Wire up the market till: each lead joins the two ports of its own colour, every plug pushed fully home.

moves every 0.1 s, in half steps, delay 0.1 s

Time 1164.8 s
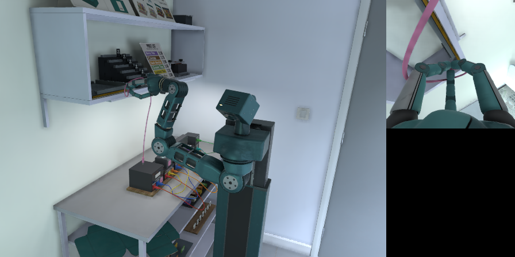C518 R430555561404524517496547412004t500493649i508504650m486508652e470614543

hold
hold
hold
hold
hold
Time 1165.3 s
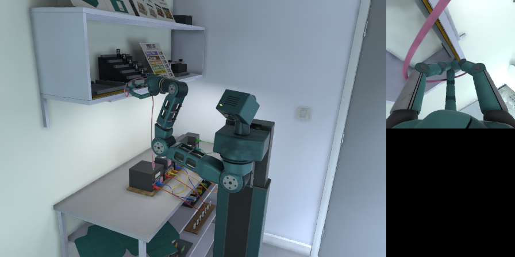C518 R430555561404524517496547412004t500493649i508504650m486508652e470614543

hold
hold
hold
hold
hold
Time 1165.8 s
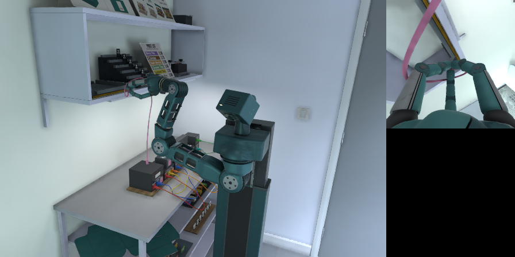C518 R430555561404524517496547412004t500493649i508504650m486508652e470614543

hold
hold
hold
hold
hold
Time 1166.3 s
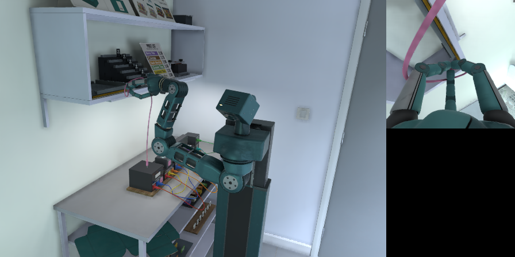C518 R430555561404524517496547412004t500493649i508504650m486508652e470614543

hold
R500496500490500512500
R500494500478498522500
R500496500474498526500
R500494498474498528500
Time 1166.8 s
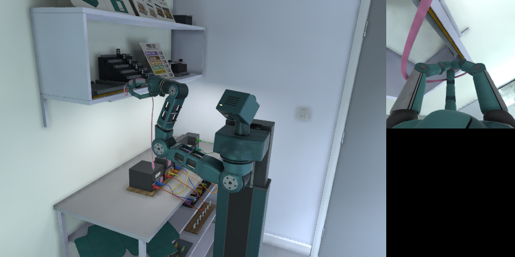C518 R430554561402516514492537407004t500493649i508504650m486508652e470615544

R498494498474496526500
R498494498474496526500
R498496498472496526500
R498494498472496526500
R498494498474494526500
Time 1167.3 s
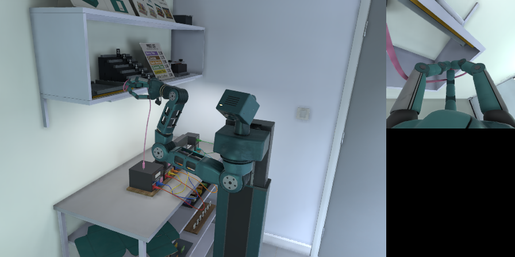C518 R430552560401493510490509401004t500493649i508504650m486508652e470621545

R500496498474494526500
R500494498474494526500
R498494498472494526500
R498494498472494524500
R498496498472494524500
